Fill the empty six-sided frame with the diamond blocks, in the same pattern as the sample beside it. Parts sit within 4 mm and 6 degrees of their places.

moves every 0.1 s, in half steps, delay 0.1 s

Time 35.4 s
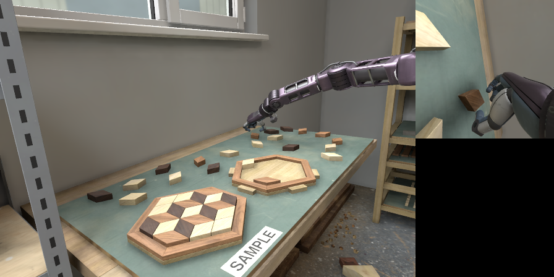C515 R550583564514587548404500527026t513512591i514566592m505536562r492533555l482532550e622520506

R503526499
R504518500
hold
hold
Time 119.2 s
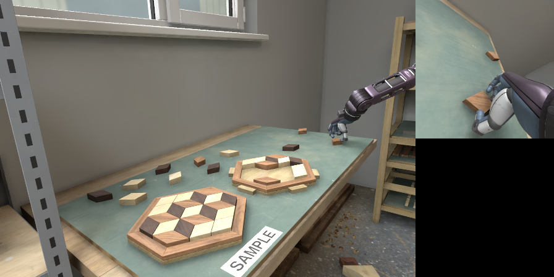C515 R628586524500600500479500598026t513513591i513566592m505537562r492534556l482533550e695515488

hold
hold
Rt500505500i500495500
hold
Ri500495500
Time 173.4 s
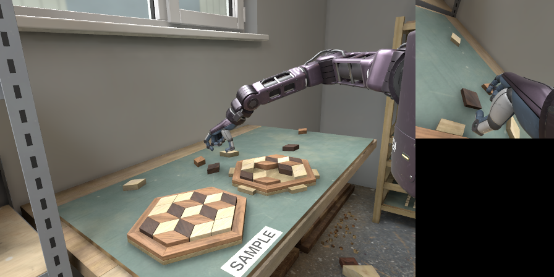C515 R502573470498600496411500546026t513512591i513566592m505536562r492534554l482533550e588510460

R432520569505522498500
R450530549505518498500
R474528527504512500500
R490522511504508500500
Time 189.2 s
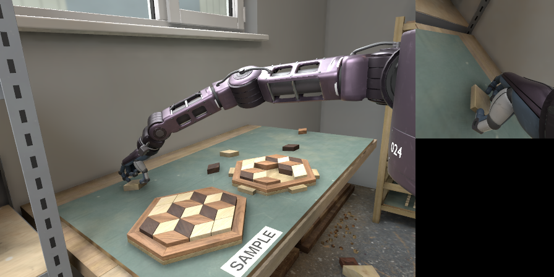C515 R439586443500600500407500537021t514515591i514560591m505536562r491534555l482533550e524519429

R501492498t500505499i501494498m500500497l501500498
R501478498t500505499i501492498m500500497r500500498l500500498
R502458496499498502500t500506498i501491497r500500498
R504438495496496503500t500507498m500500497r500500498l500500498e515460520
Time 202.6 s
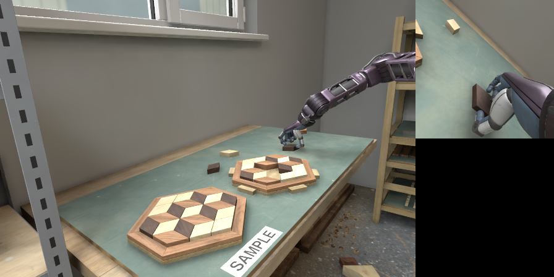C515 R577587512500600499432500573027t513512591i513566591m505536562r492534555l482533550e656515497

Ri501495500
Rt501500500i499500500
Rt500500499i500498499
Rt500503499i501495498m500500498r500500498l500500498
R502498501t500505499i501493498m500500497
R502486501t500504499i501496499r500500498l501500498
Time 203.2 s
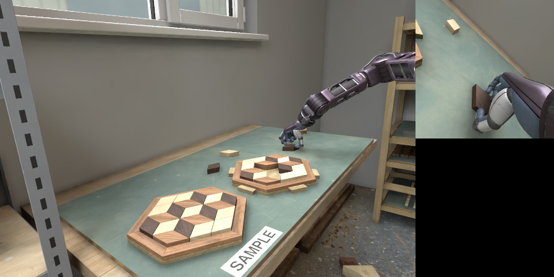C515 R577587512500600499432500573021t513515590i514561591m505536561r492534554l482533549e656515497

R501472498500498500500t500504499i500495499m500500497r500500498l501500498
R499450493499486502500t500505499m500500497r500500498
R493436481496472505500t500506499i501493499r500500498l500500498
R478434452493456506500t500507498i501492498m500500497r500500498l500500498
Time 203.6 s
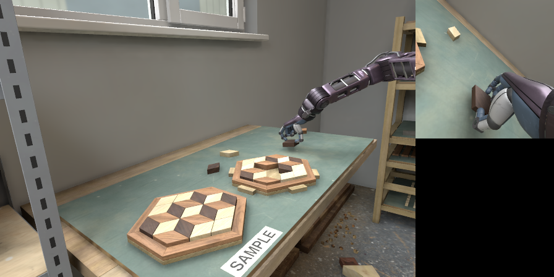C515 R577580511499600499427500569020t513516591i514561591m505536557r492534552l483533547e658514496

R464446421490444506500
R452466400488438507500i501492497m500500498r500500498l500501498
R449486394488436507500
R448498387487436505500m500501498r500501498
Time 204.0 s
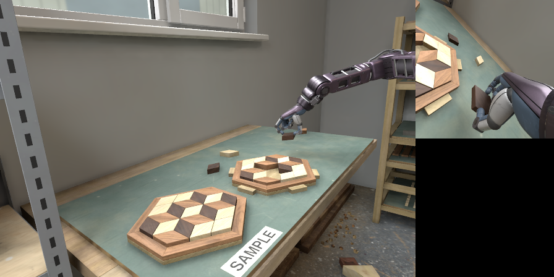C515 R569571495497600491407500536020t513516591i514561592m505537555r492534549l482534544e659513496

R448500387488436503500
R447500388487436500500
R445502388485436499500
R443502387485436499500r499501499l500501499
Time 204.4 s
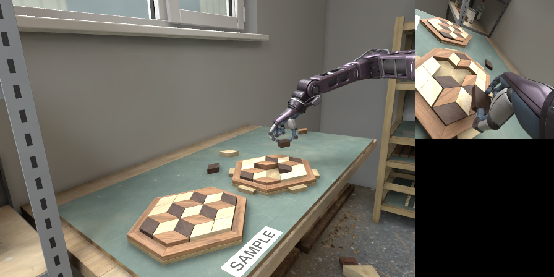C515 R558570472502598482400500492021t513516591i514561592m505537553r492535548l482534544e646511497

R445502388486436498500
R448504391488436497500
R450508395489436495500e376504463
R460516412489444495500e385506457
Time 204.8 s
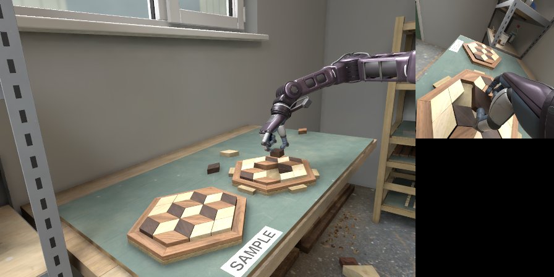C515 R547571450514596476414500449021t513516591i514561592m505537553r491536547l482535543e625514495

R471522435491454496500e413524459
R487524463493468497500e448536471
R496518485496480498500e471522482
hold
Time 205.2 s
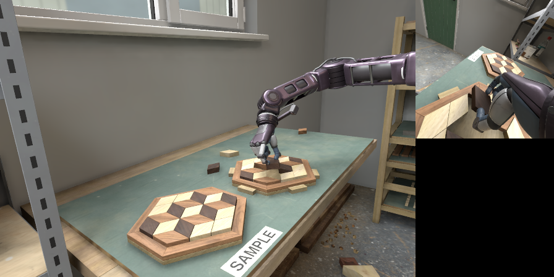C515 R541575438524594476432499427021t513516591i514561592m505537553r491536547l482535543e607517487

R502504501
hold
R502500501
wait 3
R504504500498500499500
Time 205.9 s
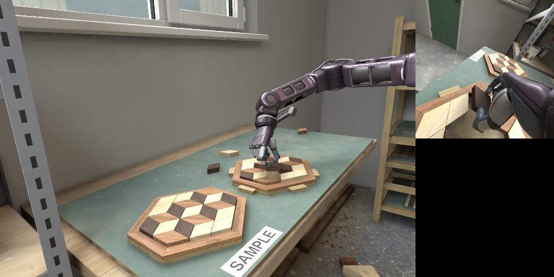C515 R541576438525594477434499425021t513516591i514561592m505537553r491536547l482535543e605518486

R504508500497498496500
R504510500
R503510499
R500508500
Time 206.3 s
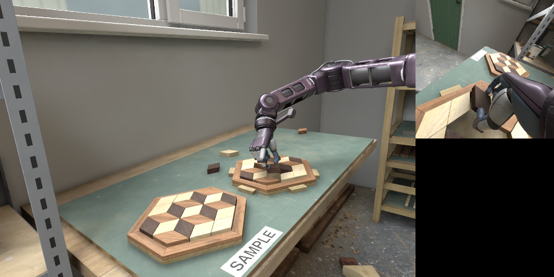C515 R541578438527593476434499424021t513516591i514561592m505537553r491536547l482535543e605519486

R498506499502500501500
R501506498507500508500
R504506495513500515500
R508508497517502519500
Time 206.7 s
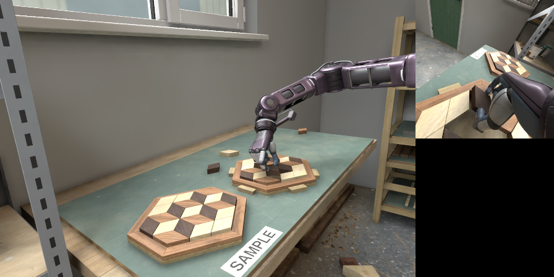C515 R541579438524595479435500424021t513516591i514561592m505537553r491536547l482535543e605520486

R506510496518502522500
R507514494518500522500
R505514494516498518500
R505512494510500511500e495492497
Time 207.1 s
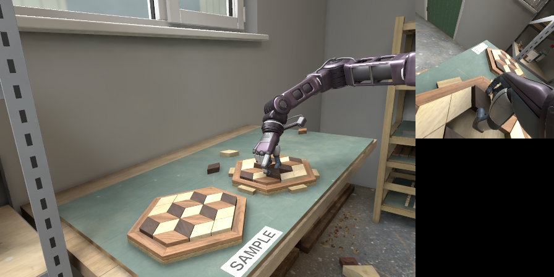C515 R541582437510599491434500425021t513516591i514561592m505537553r491536547l482535543e607517487

R503508495e495492497
hold
hold
hold
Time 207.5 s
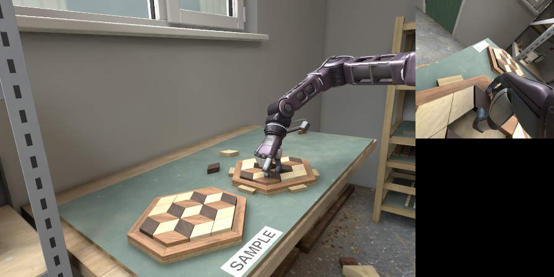C515 R541583436506600494434500425021t513516591i514561592m505537553r491536547l482535543e607515487

hold
R503502499t500504499i501496499
Rt499500500i500499500
R502498501t500498500i500502500
R502494501t499496500i499505500
R502482501t500496500
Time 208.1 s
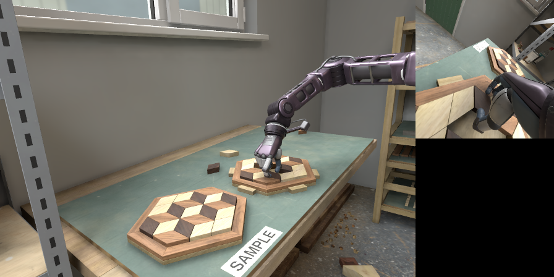C515 R541583436506600494434500425022t513515591i514562592m505537553r491536547l482535543e607515487

R499470502t500498500m500499504r500499504l500498502
R482460514499512502500m500499506r500499503l500498504
R460460532501526503500m500499506r500499506l500499503
R432470554504542502500m500500505r500499504l500500502e477476487
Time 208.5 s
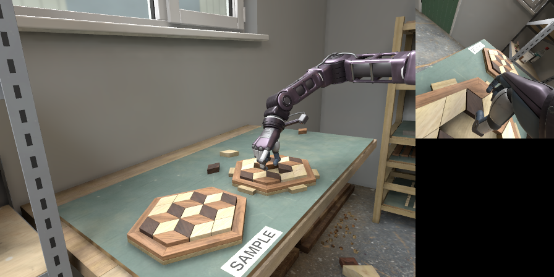C515 R539577438505600494430499429026t513512591i513566592m505536557r491535550l482533545e607513488

R410484568504554502500m500500504r500499504l501500501e466476477
R397496577505560503500r500500502l500500501
R396500579505560503500l500500501
R396500579507560503500r500500501l500500501
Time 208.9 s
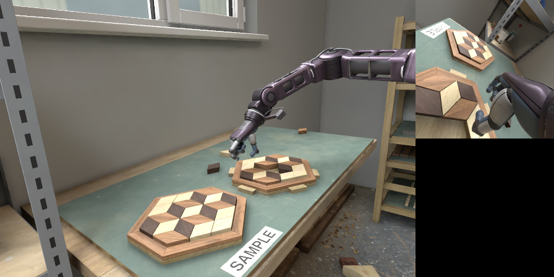C515 R520574452503600495409500458026t513512591i513566592m505536562r491534555l482533547e602509484

R404510572507560503500l501500501
R422520558505554503500l501500501e435514441
R443526541505546503500l500500501
R468526525505532503500l500500502
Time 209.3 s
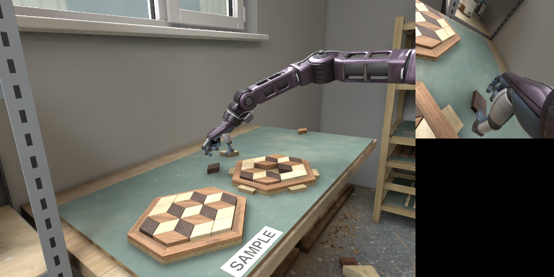C515 R502576465501600498400501496026t513512591i513566592m505536562r491534555l482533548e590510474

R489522510504520502500
R500512504
hold
hold
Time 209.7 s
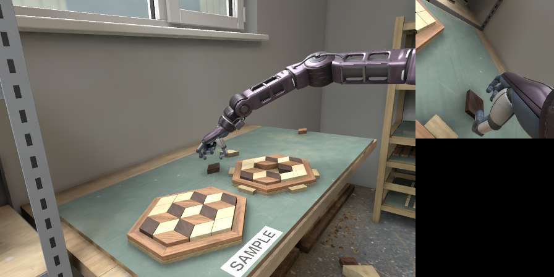C515 R499580468500600500400500509026t513512591i513566592m505536562r491534556l482533550e585512469

hold
R503500499
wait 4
R504500500
R507500499
hold
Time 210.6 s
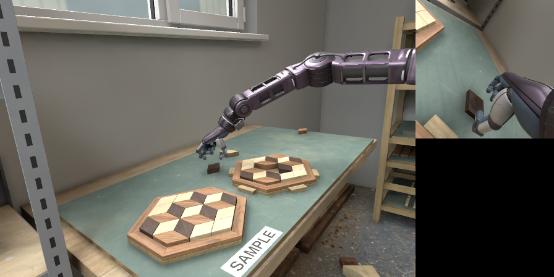C515 R499580468500600500400500508026t513512591i513566592m505536562r491534556l482533550e585512469

hold
hold
R504506500500502500500
R506516501
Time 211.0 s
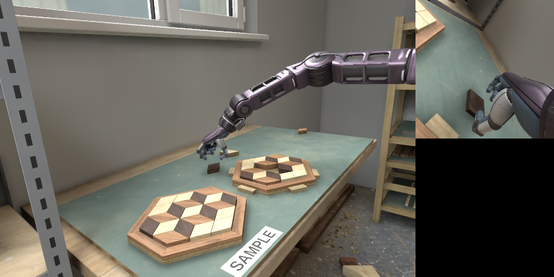C515 R499580468500600500400500509026t513512591i513566592m505536562r491534556l482533550e585511469

R506526501
R504530500e497536496
R504524500
R504516500
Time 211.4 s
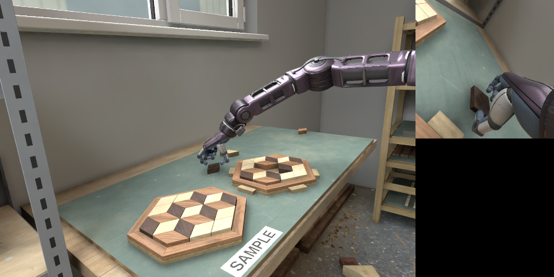C515 R499586467500600500400500509026t513512591i513566592m505536562r491534556l482533550e585515469

R504506500502502501500
hold
R503498499500500500500
hold
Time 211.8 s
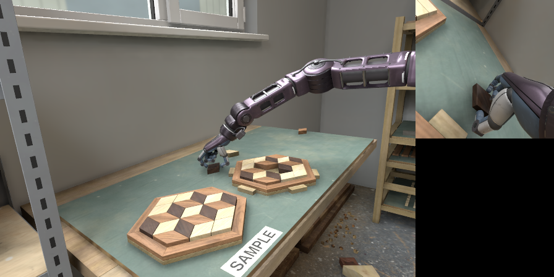C515 R499587468500600501401500510026t513512591i513566592m505536562r491534556l482533550e585517469

hold
hold
Rt501505500i501495500
hold
Ri501495500
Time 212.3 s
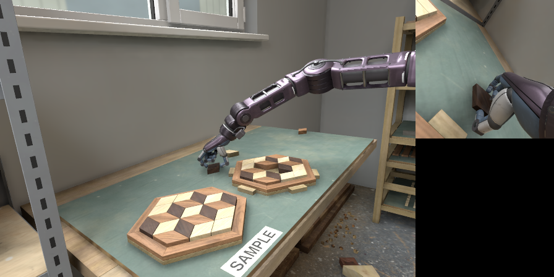C515 R499587468500600500400500510023t513514591i514564592m505536562r491534556l482533550e585517468

Rt500499500i500499500
R504500500t499501499i500497499m500500499r500500499l500500499
Rt500504499i501494498m500500498r500500497l500500498
Rt500506498i501493497m500500497l501500498
Rt500503499i500496499m500500497l501500498
R504492500t501505499i501495499m500500497r500500498l501500498
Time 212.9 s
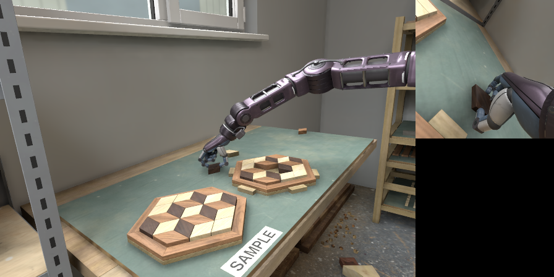C515 R499587468500600500400500510021t513516591i514561591m505536560r492534553l482533548e585517468

R504480500i501494499m500500497r500500498
R507464499502492501500t501506499i501493498r500500498l500500498
R513450495504480500500t500507498i501492497m500500497r500500498
R535446486508466502500
